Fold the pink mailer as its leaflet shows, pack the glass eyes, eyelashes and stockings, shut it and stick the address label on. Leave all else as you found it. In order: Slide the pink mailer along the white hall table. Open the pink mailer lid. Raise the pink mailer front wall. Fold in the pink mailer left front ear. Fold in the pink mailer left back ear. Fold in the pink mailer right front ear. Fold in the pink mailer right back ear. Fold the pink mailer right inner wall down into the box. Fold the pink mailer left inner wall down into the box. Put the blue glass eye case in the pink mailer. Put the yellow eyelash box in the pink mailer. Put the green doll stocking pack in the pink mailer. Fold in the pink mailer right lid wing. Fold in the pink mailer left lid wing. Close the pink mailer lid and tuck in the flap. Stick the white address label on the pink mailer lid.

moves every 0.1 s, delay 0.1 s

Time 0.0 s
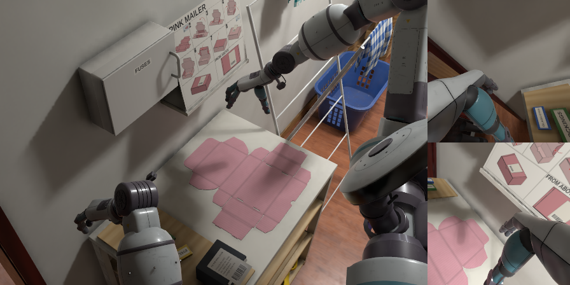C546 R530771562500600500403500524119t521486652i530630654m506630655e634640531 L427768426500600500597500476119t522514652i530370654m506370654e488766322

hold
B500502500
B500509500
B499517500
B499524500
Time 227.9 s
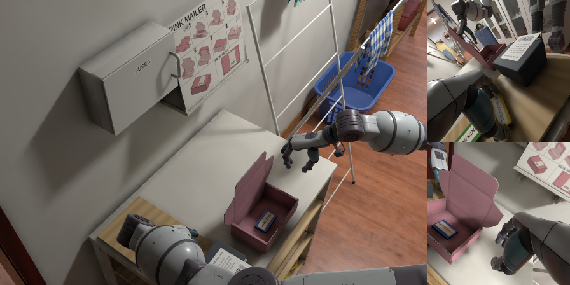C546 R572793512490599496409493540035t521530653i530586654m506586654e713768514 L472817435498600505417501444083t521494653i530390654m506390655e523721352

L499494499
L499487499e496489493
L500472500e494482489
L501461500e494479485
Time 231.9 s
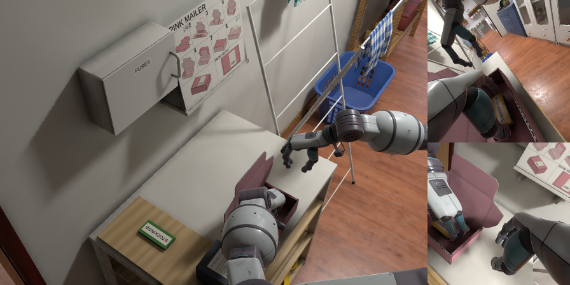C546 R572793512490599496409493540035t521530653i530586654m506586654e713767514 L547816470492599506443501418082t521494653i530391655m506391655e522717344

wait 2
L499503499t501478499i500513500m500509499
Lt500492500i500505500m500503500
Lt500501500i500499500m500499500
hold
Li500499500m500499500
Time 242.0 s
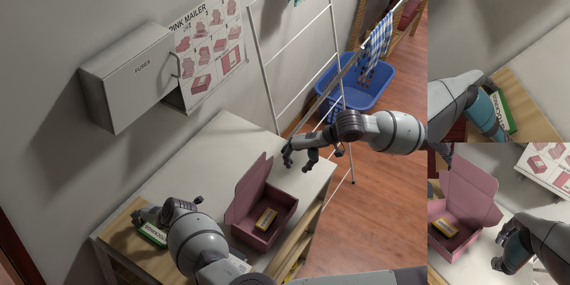C546 R572793512490599496409493540035t521530653i530586654m506586654e714768514 L453818456496600496582501442119t520511652i530373654m505371653e522717347

Lt501484503i499513502m500504501
Lt501473503i499518502m500507501
Lt501465503i499522502m500510501
Lm501511501
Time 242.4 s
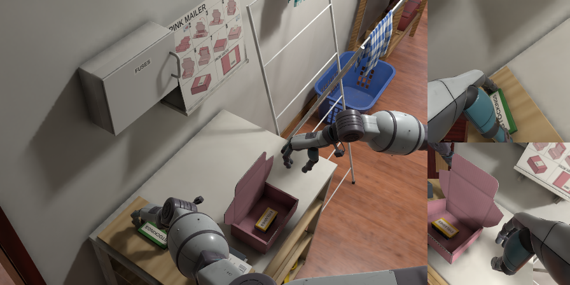C546 R572793512490599496409493540035t521530653i530586654m506586654e713768514 L453818456496600496582501442116t520509652i530375655m505372654e522717347

L500504499t502468503
L500501499i500522503
L500496499
L500488499e497489497
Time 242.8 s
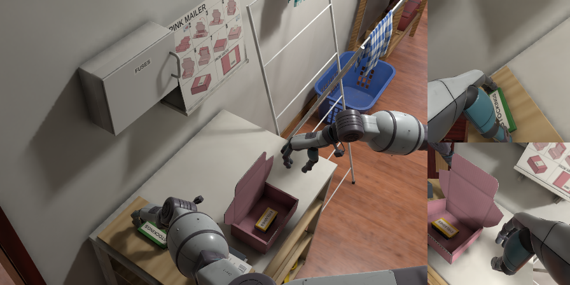C546 R572793512490599496409493540035t521530653i530586654m506586654e713768514 L453818456496600496582501442112t520507653i531375654m506373654e522717347

L500472500e496482494
L500460500e495478490
L501455500e495477489
L502458499e495479489
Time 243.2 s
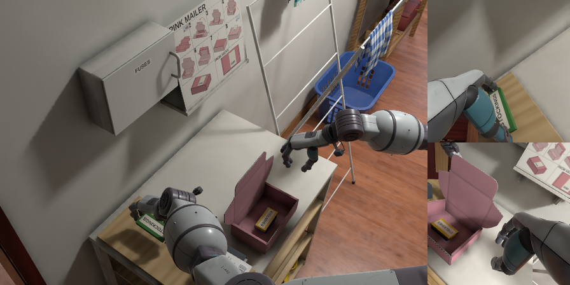C546 R572793512490599496409492540035t521530653i530586654m506586654e713767514 L453804456496600496582501442112t520507653i531375654m506374654e520711344

L500466500e497483492
L499479500
L500491501
hold
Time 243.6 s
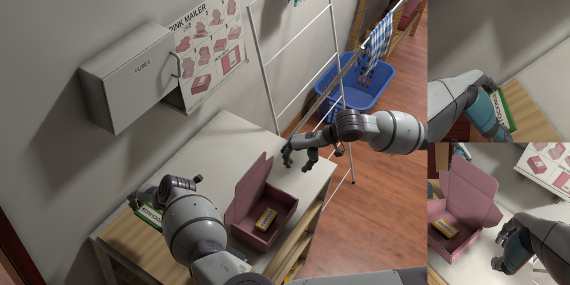C546 R572793512490599496409493540035t521530653i530586654m506586654e713767514 L453792456497600496582500442112t520507653i531375654m506374654e519704340

hold
hold
L505500496500505500500t503470502i499523503m499509501
L512500491500510500500
